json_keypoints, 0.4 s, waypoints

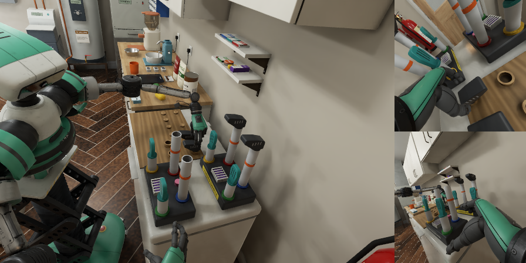R 516 -286 178, -35 82 -45, 71 55 45, 96, tips 15 -12 123, 21 106 124, 4 106 125, -13 107 122, -28 104 102. L 610 304 111, 0 0 -100, -36 93 0, 65, tips 15 -7 124, 24 -86 126, 7 -87 125, -10 -40 66, -21 -39 60. Base. Camera 551 -627 857, 6 80 -60, 99 2 12
{"right": {"points": [558.0, -384.3, 231.6, 474.6, -317.2, 152.1, 556.9, -253.9, 203.9], "thumb": [15.0, -12.1, 123.1], "index": [21.1, 105.7, 124.2], "middle": [4.0, 106.3, 125.3], "ring": [-12.5, 106.7, 121.6], "little": [-28.1, 104.4, 102.2]}, "left": {"points": [610.2, 304.0, 230.6, 594.9, 343.8, 110.7, 625.1, 264.5, 110.5], "thumb": [14.9, -6.7, 124.2], "index": [24.2, -86.3, 125.6], "middle": [6.9, -86.7, 125.0], "ring": [-9.5, -40.5, 66.2], "little": [-21.0, -38.6, 59.8]}, "base": [0.0, 0.0, 0.000]}

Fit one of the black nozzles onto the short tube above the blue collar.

{"right": {"points": [558.0, -384.3, 231.5, 474.7, -317.2, 152.1, 557.0, -254.0, 203.9], "thumb": [14.9, -12.0, 123.1]}, "left": {"points": [611.2, 303.6, 219.6, 597.5, 339.6, 99.6, 624.4, 267.7, 99.5], "thumb": [14.9, -13.2, 124.2], "index": [23.2, -81.3, 125.6], "middle": [5.8, -81.2, 125.0], "little": [-20.7, -38.6, 59.8]}, "base": [0.1, 0.0, 0.000]}
